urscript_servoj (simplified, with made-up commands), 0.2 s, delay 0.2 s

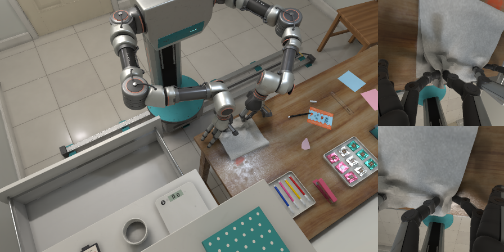R joints 89 21 -96 93 89 -79 155, 623 -63 772, 2 8 -100, 13 -99 -8, 24, tips 0 -11 145, 23 100 132, 0 31 148, -23 99 132. L joints 90 25 -99 73 -77 68 -46, 629 62 790, 4 -29 -96, -2 -96 29, 1, tips 0 11 145, 23 -100 131, 0 -8 145, -23 -100 131. Torso joints 534. Base. Camera 1044 -497 1857, -42 25 -87, 50 86 1
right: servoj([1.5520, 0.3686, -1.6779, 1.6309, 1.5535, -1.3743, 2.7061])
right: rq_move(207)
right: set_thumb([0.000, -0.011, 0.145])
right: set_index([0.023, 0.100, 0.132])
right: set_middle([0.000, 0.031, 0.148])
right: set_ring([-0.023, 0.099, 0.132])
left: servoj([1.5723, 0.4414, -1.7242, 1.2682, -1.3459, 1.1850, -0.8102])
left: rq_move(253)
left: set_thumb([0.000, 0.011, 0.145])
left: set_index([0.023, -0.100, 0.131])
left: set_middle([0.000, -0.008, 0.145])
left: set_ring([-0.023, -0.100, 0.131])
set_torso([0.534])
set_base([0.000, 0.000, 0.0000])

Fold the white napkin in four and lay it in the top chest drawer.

right: servoj([1.5298, 0.3902, -1.6630, 1.6346, 1.5575, -1.3361, 2.6858])
right: rq_move(240)
right: set_index([0.023, 0.102, 0.129])
right: set_middle([0.000, 0.024, 0.148])
left: servoj([1.5711, 0.4397, -1.7237, 1.2624, -1.3438, 1.1865, -0.8145])
left: rq_move(255)
left: set_thumb([0.000, 0.008, 0.144])
left: set_middle([0.000, 0.000, 0.142])
left: set_ring([-0.023, -0.099, 0.131])
set_base([0.000, 0.000, 0.0001])
